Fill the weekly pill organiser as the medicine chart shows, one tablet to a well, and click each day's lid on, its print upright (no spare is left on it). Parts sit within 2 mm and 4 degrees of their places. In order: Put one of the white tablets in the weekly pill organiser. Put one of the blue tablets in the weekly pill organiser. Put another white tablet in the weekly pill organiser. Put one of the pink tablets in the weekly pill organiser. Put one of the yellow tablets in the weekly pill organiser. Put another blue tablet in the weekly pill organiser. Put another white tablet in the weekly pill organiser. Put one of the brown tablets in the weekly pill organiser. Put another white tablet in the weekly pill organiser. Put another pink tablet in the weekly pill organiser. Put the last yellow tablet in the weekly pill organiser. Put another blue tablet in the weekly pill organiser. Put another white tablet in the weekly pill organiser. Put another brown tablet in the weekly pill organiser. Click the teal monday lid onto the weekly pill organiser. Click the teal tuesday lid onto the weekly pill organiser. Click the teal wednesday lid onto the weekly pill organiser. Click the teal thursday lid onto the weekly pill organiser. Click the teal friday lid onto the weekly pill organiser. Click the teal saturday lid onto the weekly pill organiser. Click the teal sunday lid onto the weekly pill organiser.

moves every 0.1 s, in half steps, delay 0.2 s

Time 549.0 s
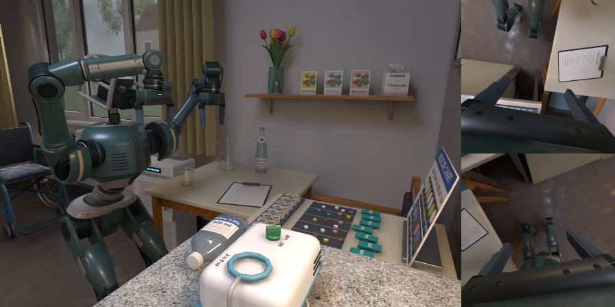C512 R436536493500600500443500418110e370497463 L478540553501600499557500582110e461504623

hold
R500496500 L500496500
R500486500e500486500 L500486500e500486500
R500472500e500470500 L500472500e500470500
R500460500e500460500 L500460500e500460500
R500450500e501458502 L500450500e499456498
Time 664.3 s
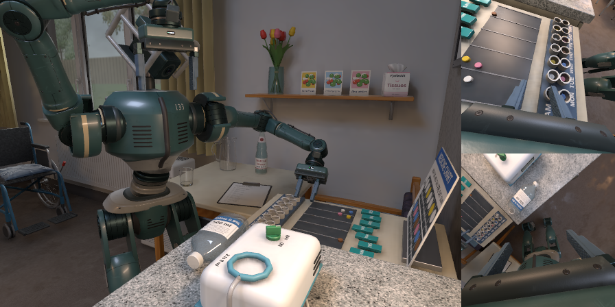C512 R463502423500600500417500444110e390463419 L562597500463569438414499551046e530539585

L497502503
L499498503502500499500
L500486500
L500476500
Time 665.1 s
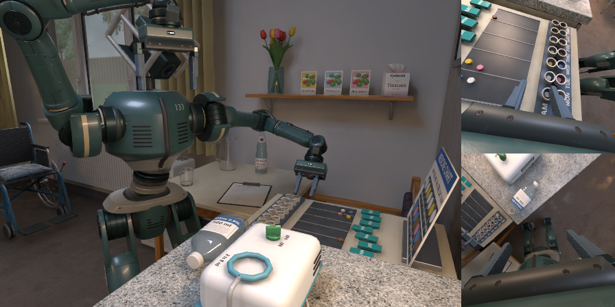C512 R463502423500600500417500444110e390463419 L562593501464571439414499550046e529539586

L533500482
L527504487
L514502492
hold
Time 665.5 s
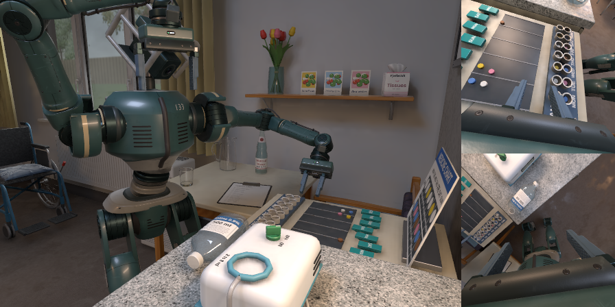C512 R463502423500600500417500444110e390463419 L567592498463570439414499550046e534537583

hold
L500500500
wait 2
L501500497
L502500495502506499520
L505500487509522496500
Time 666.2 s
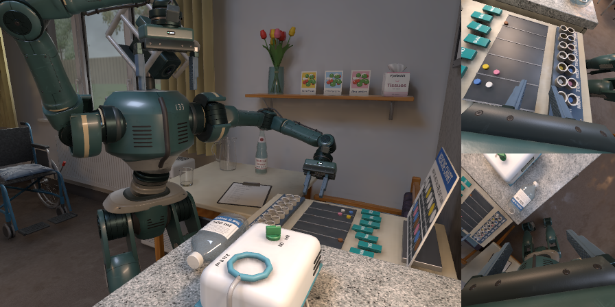C512 R463502423500600500417500444110e390463419 L569592496464570439414499550046e536537581

L509500479513538490500
L514500466519554483500
L518500460521566478500
L518500455518572475500
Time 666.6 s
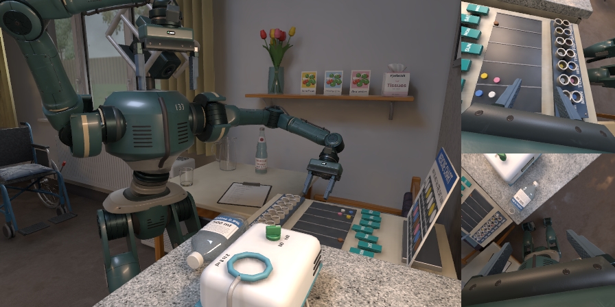C512 R463502423500600500417500444110e390463419 L570592493456576452425499566066e542534575

L518500455513574475500
L518500455509574475500
L518500455506572474500
L518502455503572475500
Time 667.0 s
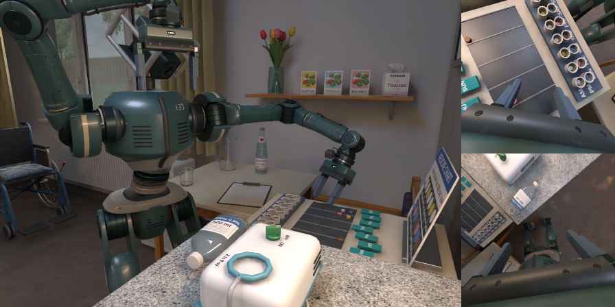C512 R463502423500600500417500444110e390463419 L574592484456589487470499595066e555526553

L518500455499574477500
L520500455495572478500e506486443
L518500455492572482500e503486451
L519500457491574484500e501486456
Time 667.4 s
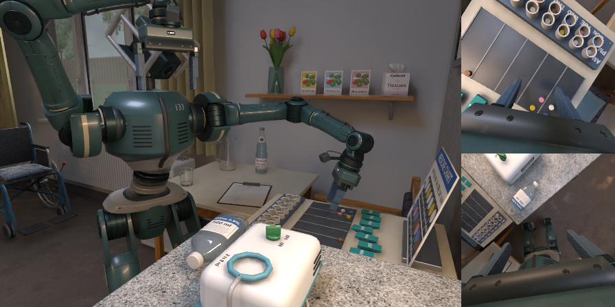C512 R463502423500600500417500443110e390463419 L578592474472596508524499597066e559523536

L519500457489574485500
L518500455488572488500
L518500455488572492500
L521500457489574494500
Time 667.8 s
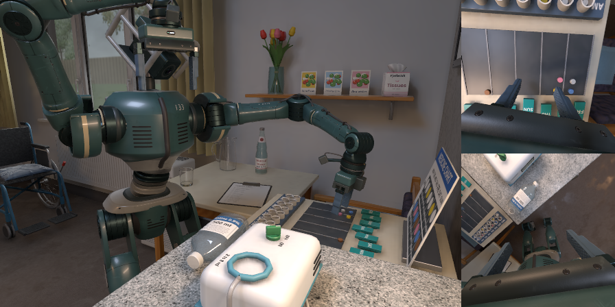C512 R463502423500600500417500443110e390463419 L582592465490599511571499571066e559520527

L519502457489574494500
L518502455488574496500e498498475
L518500455491574499500
L519500457492574501500
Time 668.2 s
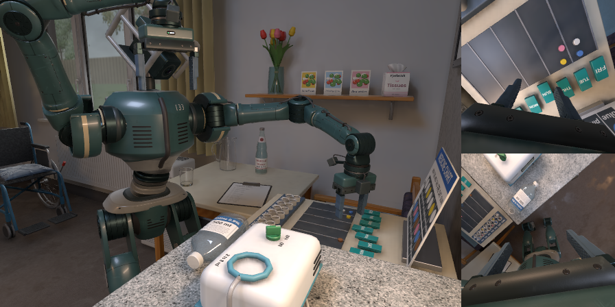C512 R463502423500600500417500443110e390463419 L586592455500600506597499524066e559521521

L519502457494574500500
L517510458494570500500
L516518461496566502500
L514522470498550501500
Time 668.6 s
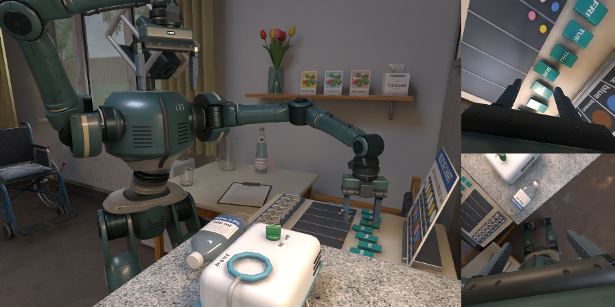C512 R463502423500600500417500444110e390463419 L590592446501600500595499470066e559522514

L507520482499532498500
L503512492499516498500
hold
hold
